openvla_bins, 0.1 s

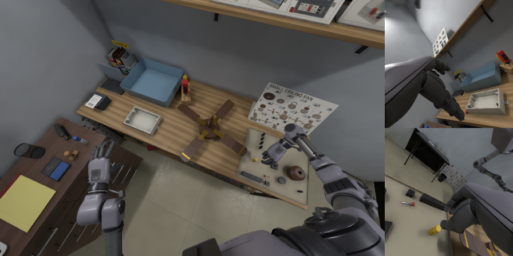R 449 197 788, -26 48 84, -64 57 -52, 22, tips 15 25 125, 22 61 126, 5 63 125, -11 40 66, -27 38 60. L -355 121 588, -10 -35 93, 10 93 36, 96, tips 15 12 123, 26 -105 124, 5 -106 125, -16 -106 122, -40 -102 103. Base. Head -18 66. Camera 915, 0 -41 -91

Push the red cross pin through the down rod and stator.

136 144 132 133 134 119 32 128 129 128 128 126 128 128 127 128 128 128 128 128 128 128 128 128 128 128 128 128 255 128 128 128 128 128 128 128 128 128 128 128 128 128 128 128 128 128 128 128 128
